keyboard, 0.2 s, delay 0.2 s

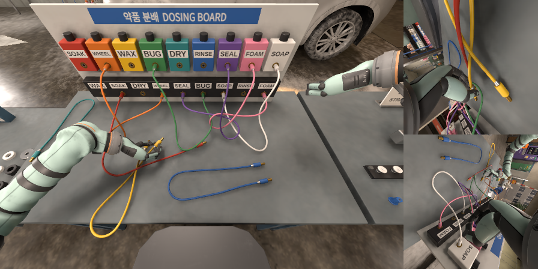R 305 252 342, 1 59 80, -95 26 -19, 0, tips 15 32 90, 16 48 92, 5 37 62. L -165 444 276, 43 53 73, -73 -28 63, 6, tips 14 -35 103, 15 -54 92, 3 -53 106. Base. Head 0 45. Camera 1328, 0 81 58, 100 0 0

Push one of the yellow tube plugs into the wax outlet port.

L> a17 r54 w7 i6 q3 l3 x6
